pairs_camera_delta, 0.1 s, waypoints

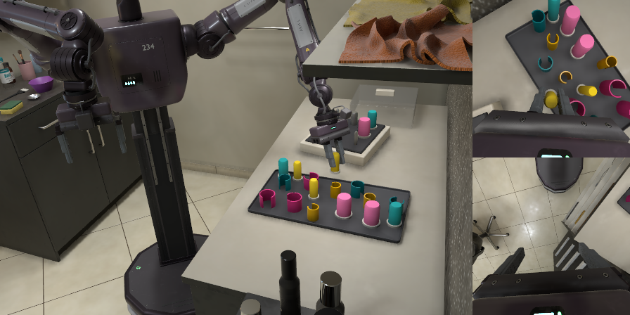R -321 -13 999, 9 87 49, 97 -19 17, 110. L 306 13 1321, 26 96 14, -89 29 -36, 24. Base. Camera 780, -9 -87 -49

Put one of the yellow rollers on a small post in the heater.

R: position x=+0 y=+0 z=+0 rotation rx=-0.1 ry=+0.0 rz=-0.1 | L: position x=+0 y=-46 z=-18 rotation rx=-0.5 ry=+0.1 rz=+0.0 grip=-6 | base forward=+0 left=+0 turn_left=+0.0
